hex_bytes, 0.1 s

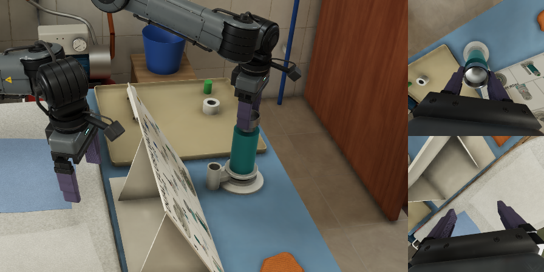R -158 789 969, 13 99 7, -24 10 -97, 94. L 168 844 1286, 1 100 0, -39 1 -92, 53. Base. Camera 1030, 5 58 82, 100 -8 0

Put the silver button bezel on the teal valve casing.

8008008008008008000007F280B81A8008008008B6800800800
